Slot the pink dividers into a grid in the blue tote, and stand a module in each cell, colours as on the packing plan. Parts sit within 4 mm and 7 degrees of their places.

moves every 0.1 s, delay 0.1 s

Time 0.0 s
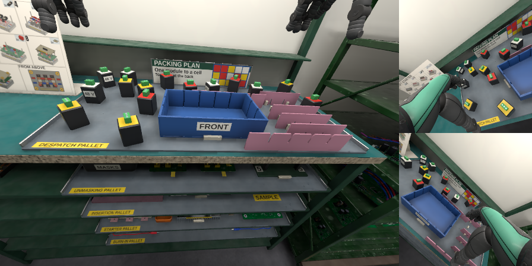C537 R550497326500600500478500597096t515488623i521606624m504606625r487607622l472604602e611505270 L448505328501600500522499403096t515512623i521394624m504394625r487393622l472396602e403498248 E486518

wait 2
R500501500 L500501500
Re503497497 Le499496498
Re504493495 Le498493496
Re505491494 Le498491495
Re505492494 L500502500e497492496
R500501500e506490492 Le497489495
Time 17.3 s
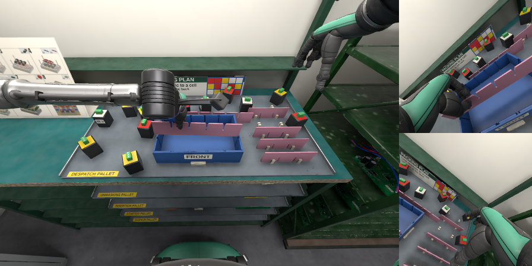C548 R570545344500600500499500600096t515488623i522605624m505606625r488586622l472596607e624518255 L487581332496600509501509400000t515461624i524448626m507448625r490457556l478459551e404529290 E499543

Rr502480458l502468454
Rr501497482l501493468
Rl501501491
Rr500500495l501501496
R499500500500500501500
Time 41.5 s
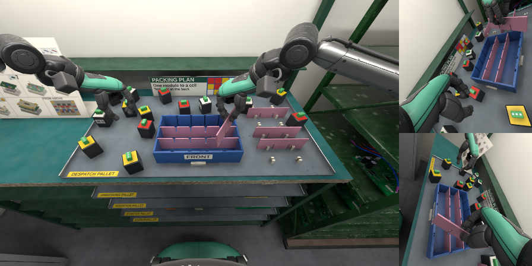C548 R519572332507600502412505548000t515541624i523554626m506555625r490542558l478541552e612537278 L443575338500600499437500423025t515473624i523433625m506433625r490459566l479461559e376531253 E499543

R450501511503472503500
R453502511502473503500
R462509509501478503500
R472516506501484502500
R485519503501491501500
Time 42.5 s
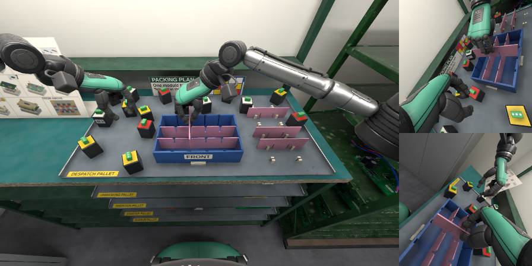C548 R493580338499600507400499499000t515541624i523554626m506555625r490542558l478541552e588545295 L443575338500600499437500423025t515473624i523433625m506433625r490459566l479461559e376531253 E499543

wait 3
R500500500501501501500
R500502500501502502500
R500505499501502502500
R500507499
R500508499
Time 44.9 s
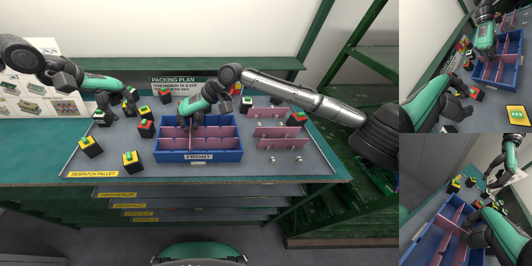C548 R493594339497600502400497502000t515541624i523554626m506555625r490542558l478541552e588551294 L443575338500600499437500423025t515473624i523433625m506433625r490459566l479461559e376531253 E499543

R500512500
R500506500
Rt501506498i499495498m500496498
hold
hold
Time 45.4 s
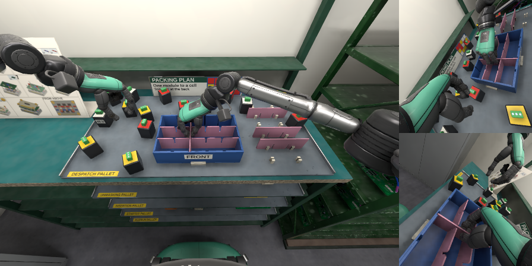C548 R492598339497600501400497502000t515541624i523554626m506555625r490542558l478541552e587553294 L443575338500600499437500423025t515473624i523433625m506433625r490459566l479461559e376531254 E499543

Rt500503499i500498499m500498499
R500500500t500501500i500501500m500501500
Rt500499500
R500499500t500499500i500502500m500502500
R500493499t500498500i500502500m500503500
R500486499t500497500i500503500m500503500
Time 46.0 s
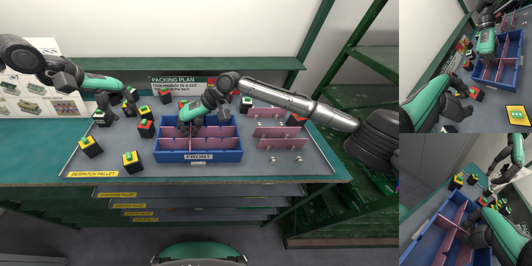C548 R492598339497600501400497502002t515539625i523555625m506556625r490542558l478541552e587553294 L443575338500600499437500423025t515473624i523433625m506433625r490459566l479461559e376531253 E499543

R500477500t500491500i500508500m500508500r500499502l500499502
R501470501500501500500t500491500i500508500r500498504l500499504
R504461500500503500500r500497504l500499503
R511457499500506500500r500498504e512480499
R527468497500514501500l500500502e528482488
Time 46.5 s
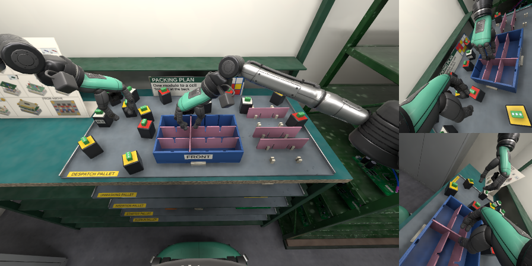C548 R493586339497600501400497504020t514530625i523564625m506564625r490540561l478540555e589548295 L443575338500600499437500423025t515473624i523433625m506433625r490459566l479461559e376531253 E499543

R543484496500523501500r500500502
R552494495500528501500r500500502
R553499495500529501500l501500502
R552500496500528500500r500501502
R552500496499528500500
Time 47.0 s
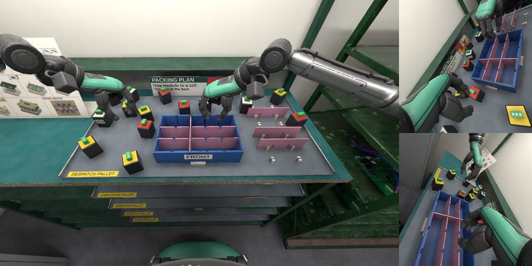C548 R514577337496600503409495542021t514529625i523565625m506565625r490539564l478540558e608542281 L443575338500600499437500423025t515473624i523433625m506433625r490459566l479461559e376531253 E499543

R552500495499529500500l500500501
R553501495500529500500
R553500495500529500500l500499501
R552500495500529500500
R552500496500529500500
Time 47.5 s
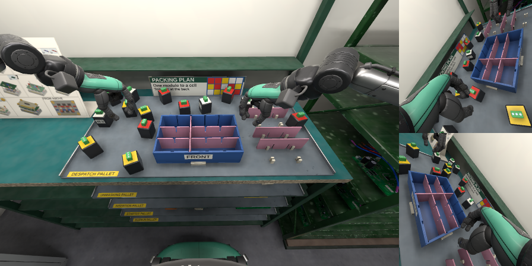C548 R542577335497600505442494582021t514529625i523565625m506565625r490540566l478539559e623538260 L443575338500600499437500423025t515473624i523433625m506433625r490459566l479461559e376531253 E499543

R552500496500528500500
R551503496501527500500
R546508496501525500500
R532519497500518500500
R518527498500510499500
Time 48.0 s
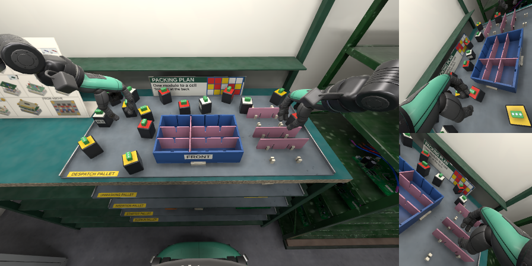C548 R568579333498600507489493599021t514529625i523565625m506565625r490540566l478539560e629533241 L443575338500600499437500423025t515473624i523433625m506433625r490459566l479461559e376531253 E499543

R507527499500504499500
R501521500
R499511500
hold
hold
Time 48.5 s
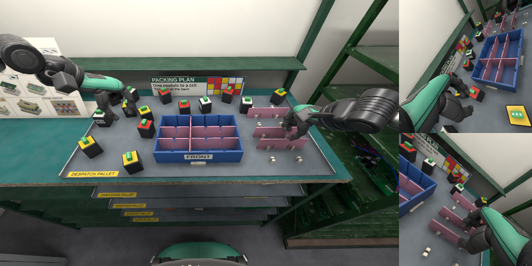C548 R573590333499600507498493600021t514529625i523565625m506565625r490540566l478539560e629534239 L443575338500600499437500423025t515473624i523433625m506433625r490459566l479461559e376531253 E499543

R500500500
R500500500
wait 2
R499507500
R499514500
R499518500
R499517500t501504500i500497500m500498500
